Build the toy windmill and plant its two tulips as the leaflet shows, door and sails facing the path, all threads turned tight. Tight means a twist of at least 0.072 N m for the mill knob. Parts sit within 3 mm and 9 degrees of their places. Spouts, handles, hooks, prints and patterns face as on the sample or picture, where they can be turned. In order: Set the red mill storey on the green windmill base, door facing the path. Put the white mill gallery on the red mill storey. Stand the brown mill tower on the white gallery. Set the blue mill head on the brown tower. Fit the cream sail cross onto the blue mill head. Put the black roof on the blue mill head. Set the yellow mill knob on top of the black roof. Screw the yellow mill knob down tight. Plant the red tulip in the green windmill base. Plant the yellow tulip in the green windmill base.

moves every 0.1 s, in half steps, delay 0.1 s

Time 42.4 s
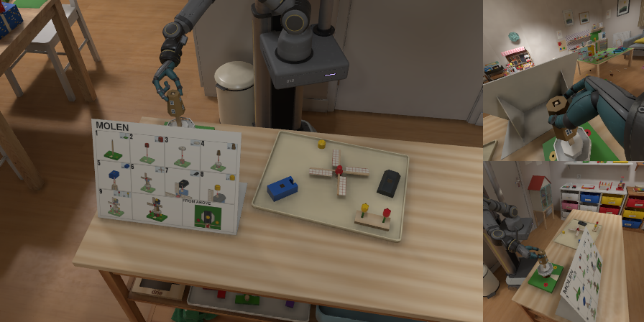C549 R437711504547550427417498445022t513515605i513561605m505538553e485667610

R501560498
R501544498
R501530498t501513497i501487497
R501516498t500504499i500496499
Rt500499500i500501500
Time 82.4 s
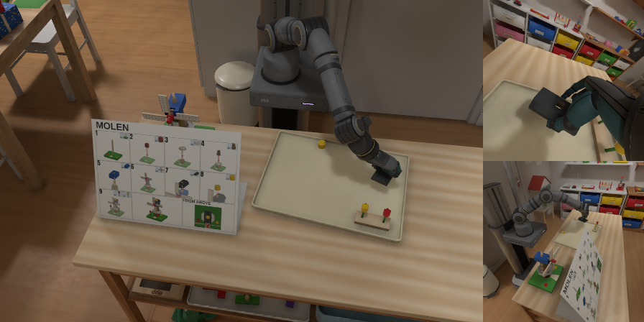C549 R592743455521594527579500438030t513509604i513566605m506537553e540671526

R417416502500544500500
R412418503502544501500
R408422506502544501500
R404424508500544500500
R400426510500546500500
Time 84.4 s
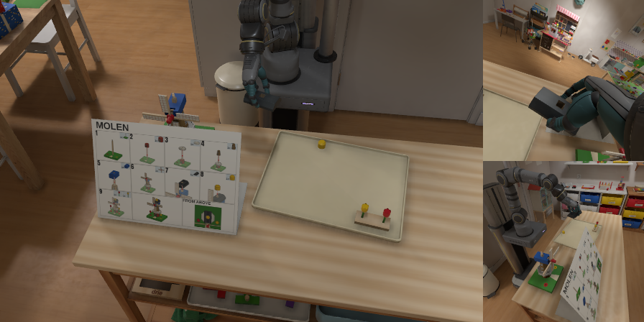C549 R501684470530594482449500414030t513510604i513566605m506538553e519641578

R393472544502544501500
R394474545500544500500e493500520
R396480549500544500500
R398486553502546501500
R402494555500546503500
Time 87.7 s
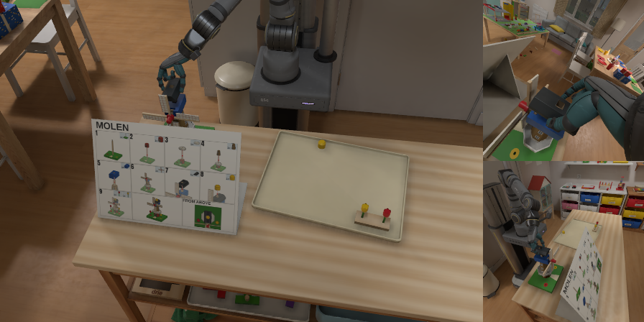C549 R437703504493594467402500519030t514510604i513566605m506538553e518641574

R498520499500498500500
R501522498
R501522498
R501524498
R498524499
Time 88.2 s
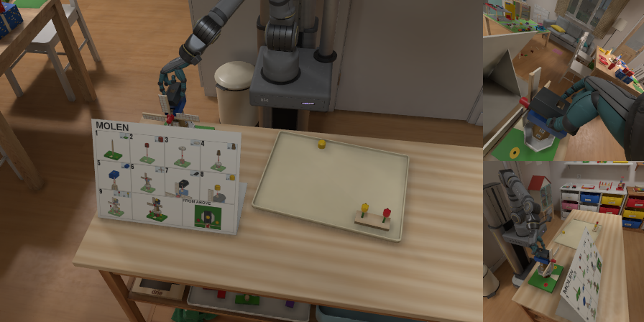C549 R437708504494594467402500518030t514510604i513566605m506538553e517641573

R498524499
R500522500t501513499i501487499
R500514500t500504500i500496500
Rt500499500i500501500
Rt500499500
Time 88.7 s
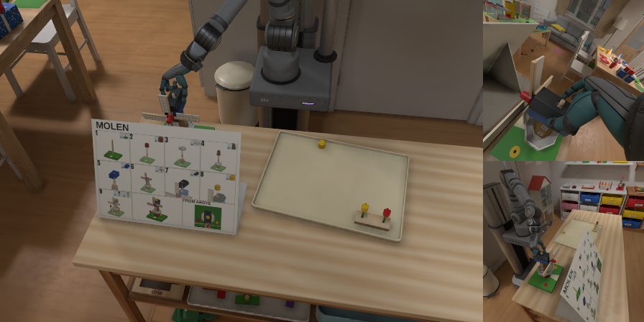C549 R437712504494594467402500518031t514509604i513567606m506538553e517642571

Rt500498500i500501500
Rt500498500i500502500
Rt500495500i500506500m500500501
Rt499497500m500499505
Ri500503500m500498506
Rm500499506
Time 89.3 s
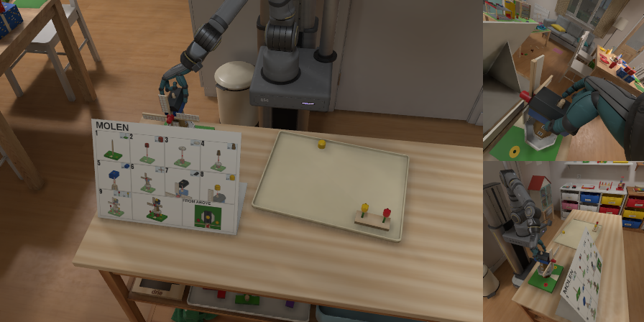C549 R437712504494594467402500518039t513504604i513574605m506537556e517642571

Rm500500505
Rt500501500
hold
hold
R499486502
R501470506
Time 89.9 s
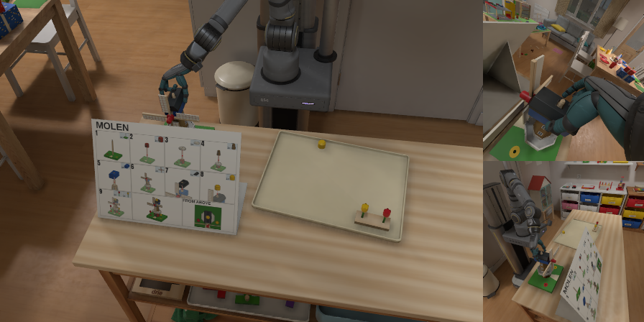C549 R437712504494594467402500518038t513504604i513574605m506536562e517642571

R501454508
R502448511
R502452511
R501462508
R499478504
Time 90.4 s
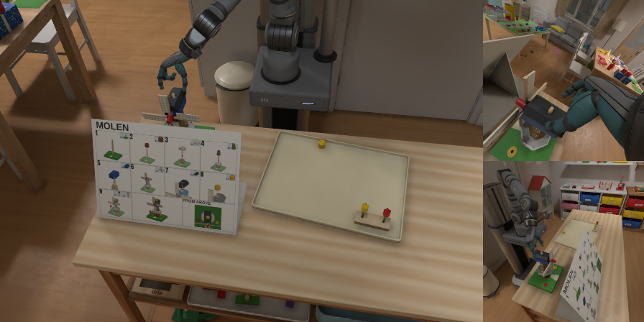C549 R438702507494594467402500518038t513504604i513574605m506536562e518641576

R500490500
hold
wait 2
Ri500501500m499500501
Rt500496500i502505500m499501510
Rt500491500i504510500m498512530
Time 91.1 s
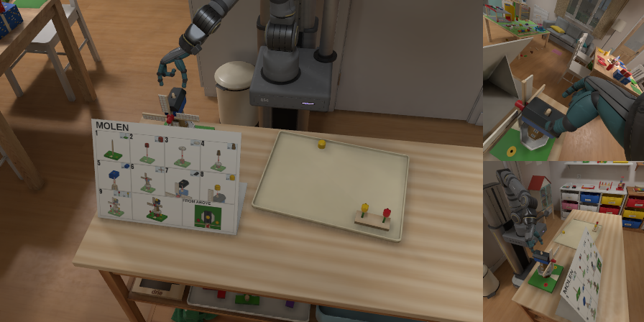C549 R438700507494594467402500518038t513504604i513574605m505536562e518641577

Rt500487499i505510500m499531539
Rt500489498i505510498m501549530
Rm502540514
Ri502502499m502525501
Rt500499500m500510499
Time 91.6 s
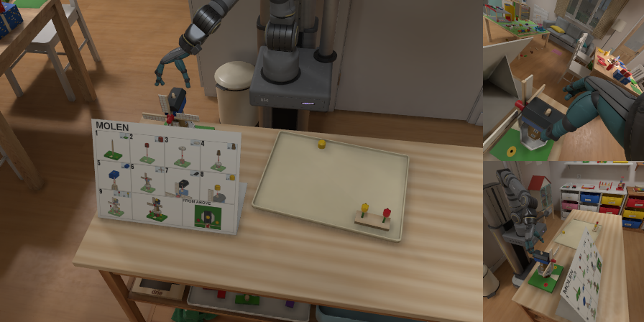C549 R438700507494594467402500518080t513491603i519587605m505580606e518641577

Rm500504499
hold
hold
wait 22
R515492493500494500500t500509501i500497500m500496500
R531486488503486500500t500515501i500492500m500490500
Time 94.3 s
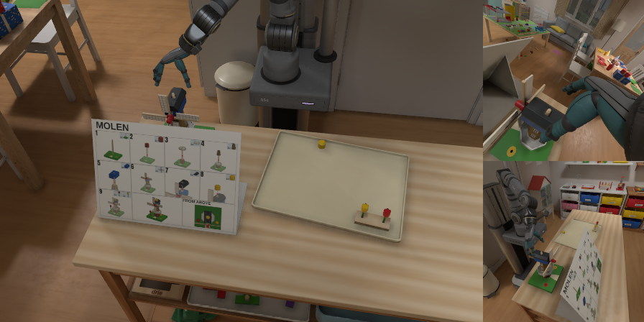C549 R438700507494594467402500518081t513490603i520586605m505590605e518641577

R544482480503474500500t500515501i500491500m500487500
R547484472506466499500t500513500i500493499m500488500
R552486466506458499500t500506500i500492499m500488500
R556488459506456499500t500506500i500490499m500489500
R560490454504454501500t500505500i500501500m500499500
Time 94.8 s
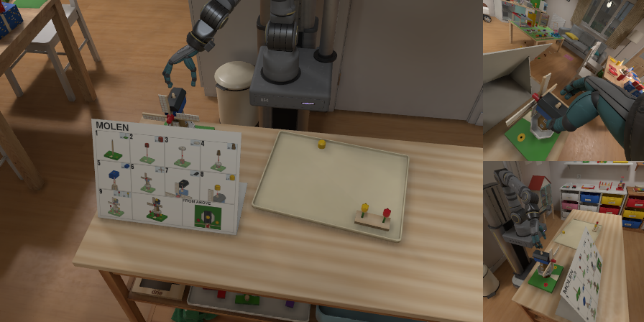C549 R449697501502595469400500494050t513509604i519572605m505571605e520641583

R562492451504456501500t500511499i500499500m500498499
R565496450504456501500t500499500m500499500
R568500450504456501500t500503500i500494500m500496500
R568502453504454501500t500497501i501498500m500499501
R569504455504454501500t500502500i500499500
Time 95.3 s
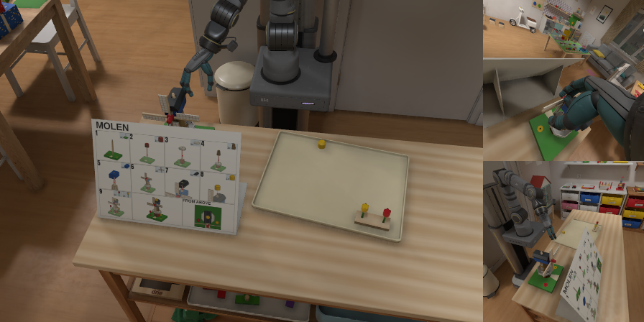C549 R462696492510596474407500463041t513514604i519568605m505567605e519641583

R569508458503454502500t500499500i500498500m500499500
R569510461503454502500t500499500i500498500
R569512465503456502500
R569514468503456502500
R567516472503456502500e489500495
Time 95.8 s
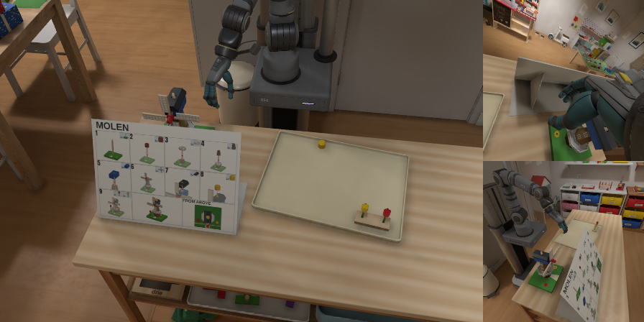C549 R478697482516597483427500432040t513514605i520566605m505566605e518641582

R567518474503454502500
R568522480503454502500
R569524483502456504500
R568524487500456503500
R569526490500456503500
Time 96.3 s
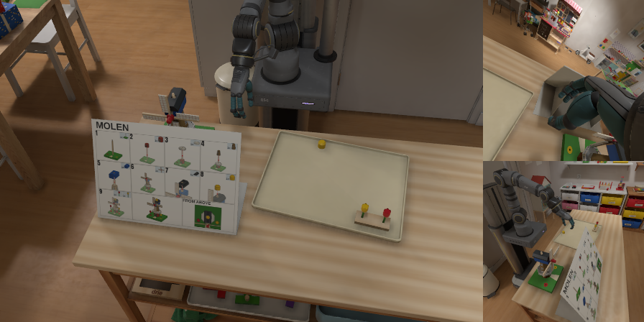C549 R495702477518598491455500411040t513513605i520566605m505566605e517641580

R568528494500454503500
R568530497501454506500
R568534502501454506500
R569538507501456506500
R571540511499456504500
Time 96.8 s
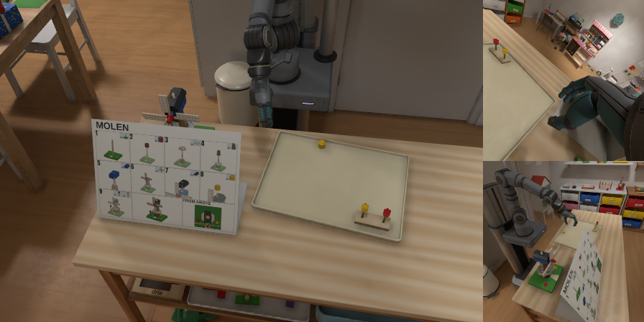C549 R511709476516599498490500401040t513513605i520566605m505566605e517641577

R570542515499456504500
R570544518499454504500
R570546523499454504500
R571550528499454504500
R568554532498456506500
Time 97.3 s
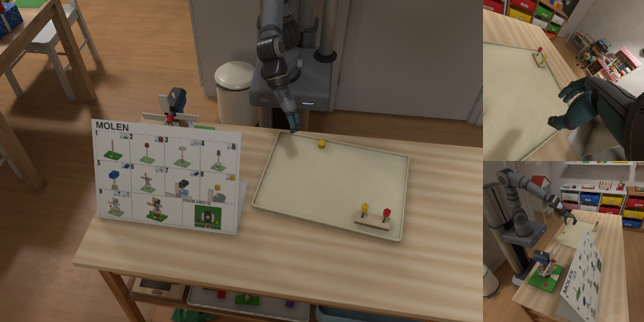C549 R527719480511599503525500403040t513513605i520566605m505566605e518641575

R568558536497456505500
R565560539497456505500
R561562541497454505500
R558564543497454505500
R551566542497454505500
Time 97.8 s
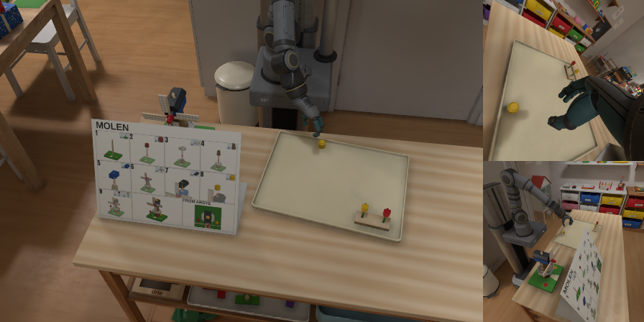C549 R544734489505600504560500420040t513513605i520566605m505566605e523642570

R544564539495456504500
R532558530495458504500
R523550523495460504500
R514544515496468502500
R509536509497478500500
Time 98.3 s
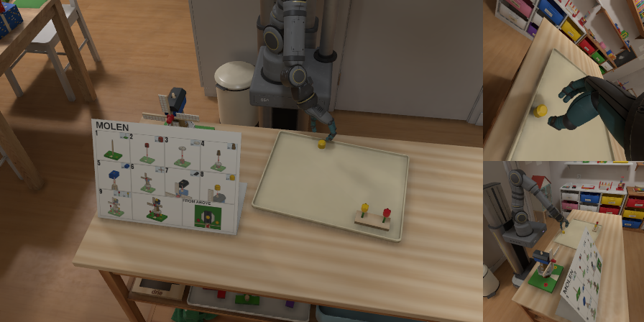C549 R552746496501600501582500442040t513513605i520566605m505566605e530643563

R503524502497488500500
R500510500
hold
hold
hold
hold
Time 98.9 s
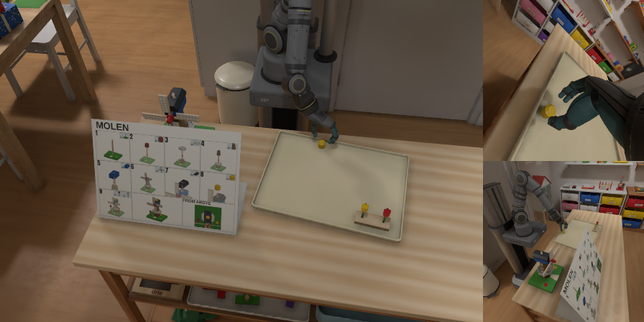C549 R553751498500600499587499451040t513513605i520566605m505566605e534645558

R499516502
R499532502502500501500t500503500i500497500m500497500e527514475
R499540502t500505500i500495500m500495500
R498534499i500495500m500495500
R498522499t500505500i500495500m500495500
Rt500504500i500495500m500495500
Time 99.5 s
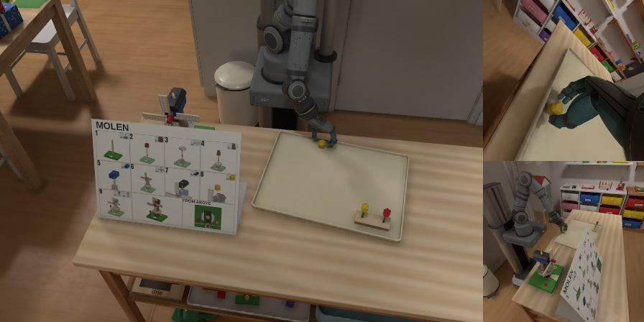C549 R553758498500600500587500451032t513517605i520561605m505562605e538648553

Rt500504500i500495500m500495500
Rt500505500i500495500m500495500
Rt500505500i500495500m500495500
Rt500500499i500499500m500495500
Rt500503499i500498499m500499499
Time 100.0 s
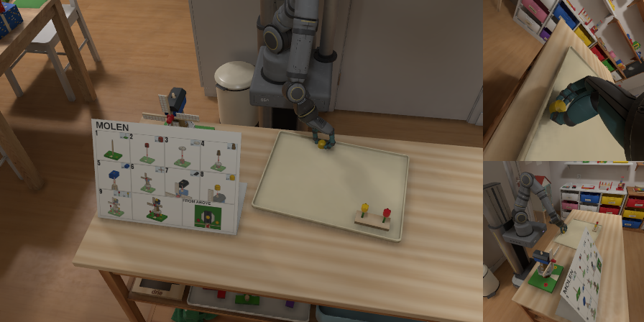C549 R553759498500600500587500451021t513522605i520555606m505555605e539648552

Rt501508498i499496499m500499499
Rt501512497i499495498m500498498
Rm500496499
hold
Rt501509498i499494499
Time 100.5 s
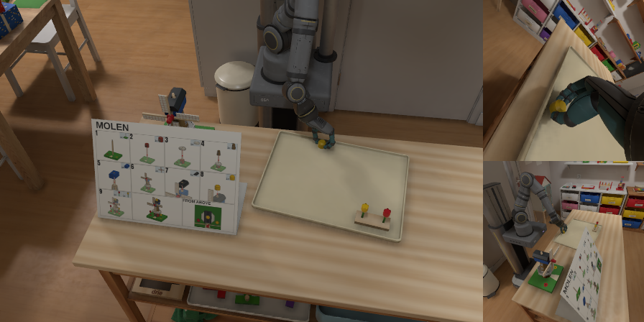C549 R553759498500600500587500451019t513523604i520555605m505554605e539648552

Rm500496498
R497496500
R496482499
R492466497500500497500
R476452485501494491500
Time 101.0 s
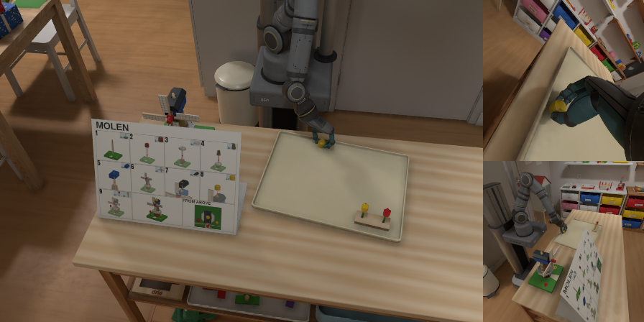C549 R553757498500600500587500451019t513523604i520554606m505554605e537647554

R456442471503490485500
R433434457506484482500
R420428450508482479500
R410426451507484480500
R405428454504488483500
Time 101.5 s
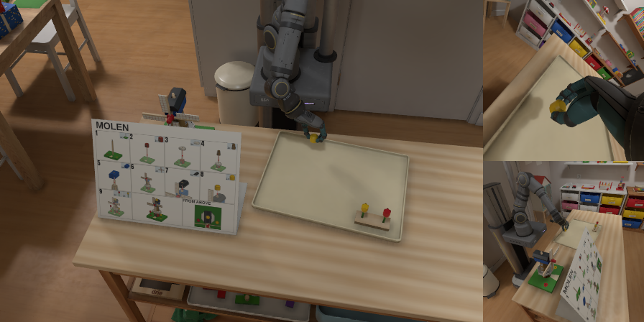C549 R543744491511599503591491459019t513523604i520554606m505554605e533647552

R400430461504492488500e481522457
R397432466e479522461
R394436473500498497500e474518467
R392438479e466516471
R390440488497504500500e463514476
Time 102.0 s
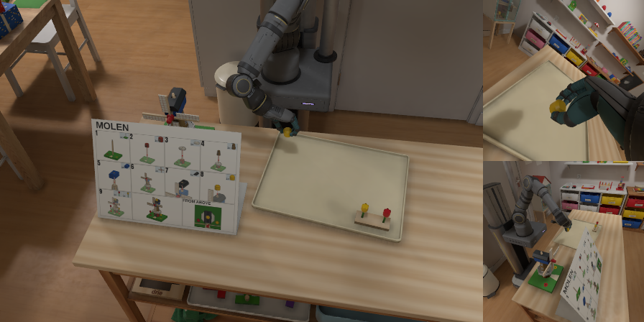C549 R518727482519598506592484464019t513523604i520554606m505554605e527653541

R390442493498506503500
R387446500498508506500
R385448506497510508500
R385450514497512508500
R387452520499514509500e457512491
